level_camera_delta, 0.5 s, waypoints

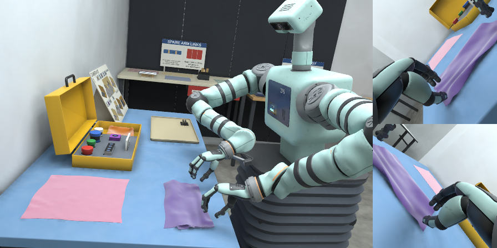R 88 448 943, -39 91 -14, -84 -42 -36, 22, tips 12 22 105, 18 57 105, 3 57 105. L 118 447 743, -41 91 2, 90 41 -11, 22, tips 13 -22 104, 18 -56 105, 4 -57 105. Base. Camera 488, 3 28 96, 99 -11 0

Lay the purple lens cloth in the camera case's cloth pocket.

R490470511514434481500t500500500i500501501m500500501 L492471487492565477501t500500500i500500500m500500500 B500500500
